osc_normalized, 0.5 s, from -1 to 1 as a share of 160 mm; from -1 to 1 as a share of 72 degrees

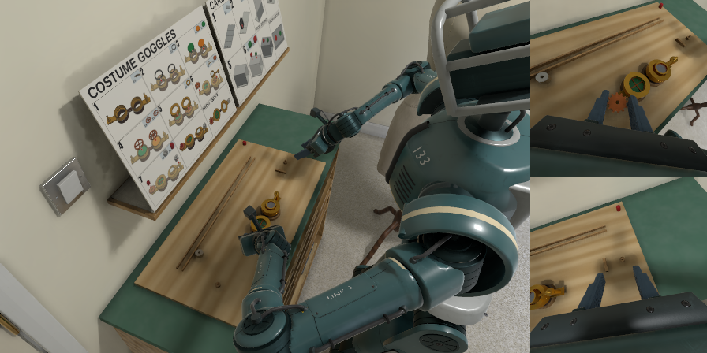R 435 -266 105, 65 -7 -76, -9 -100 1, 50. L 454 88 71, 48 -52 -71, -73 -68 1, 34. Base. Camera 196 625 911, 27 -65 -71, -92 -39 0

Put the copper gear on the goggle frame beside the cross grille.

[0.000, 0.000, 0.000, 0.000, 0.000, 0.000, 0.09, 0.046, -0.054, -0.015, 0.000, 0.000, 0.000, 0.47, 0.000, 0.000, 0.000]
